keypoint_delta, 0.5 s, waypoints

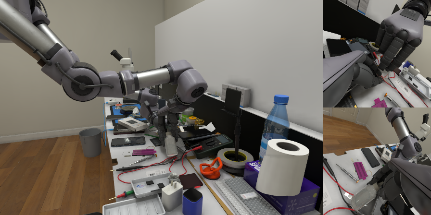R 19 291 653, 1 100 0, -64 1 77, 5, tips -3 36 121, 21 54 124, 5 58 127, -12 43 55, -28 40 51. L 15 337 664, -12 50 -86, -99 0 14, 0, tips 15 -40 124, 21 -57 125, 5 -53 125, -11 -40 66, -27 -38 59. Base. Camera 378, 0 28 96, 100 1 0

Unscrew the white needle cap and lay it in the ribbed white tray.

R500501500497500504503499497t521534487i499485494m500479489r500500500l500500500 L503491522505501499496501500t503476491i499513496m500513494r500500497l500500497
